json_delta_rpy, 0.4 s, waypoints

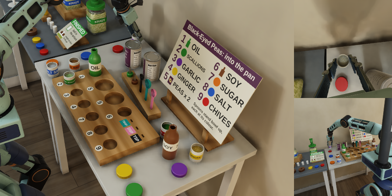R 752 340 74, 43 8 -90, 16 -99 -1, 45. Base. Camera 21 -940 951, 41 64 -65, 86 -50 5

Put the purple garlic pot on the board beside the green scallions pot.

{"arm": {"position": {"x": -116.0, "y": -47.3, "z": 97.2}, "rotation": {"roll": -0.2, "pitch": 0.3, "yaw": -14.5}, "grip": 0.30}, "base": {"forward": -0.1, "left": 0.0, "turn_left": 0.0}}
